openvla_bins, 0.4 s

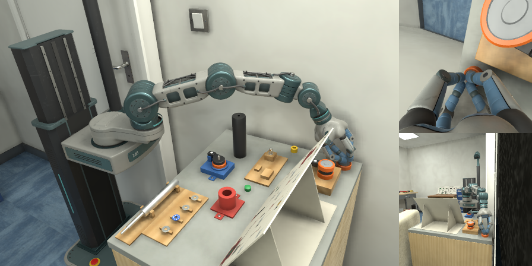R 501 80 1142, 58 78 26, -29 -10 95, 7, tips 0 -13 158, 13 0 158, 0 13 158, -13 0 158. Base. Camera 744, -9 -85 -52

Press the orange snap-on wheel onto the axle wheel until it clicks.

127 130 130 128 128 128 10 128 128 128 128 128 128 128 128 128 128 128 128 128 128 128
